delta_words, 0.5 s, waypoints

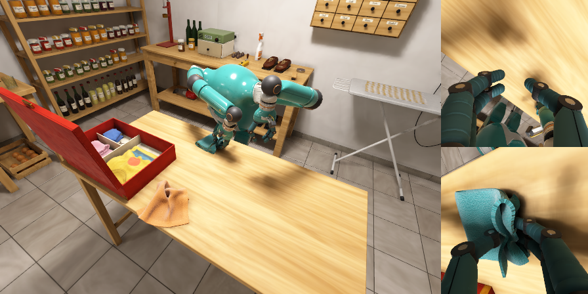R 24 692 871, -26 94 23, 71 35 -62, 6, tips 0 -19 146, 12 3 147, -12 4 146. L 195 520 710, 0 100 0, -98 0 -17, 28, tips 0 23 145, 12 -22 147, -12 -22 147. Base. Camera 714, 3 63 78, 100 -5 0

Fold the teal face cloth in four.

R left 11 up 27 away 10 tipnear 2 tipright 3 close 5t500517493i500486493m500489494 L right 0 close 1t500500500i500500500m500500500 B500500500
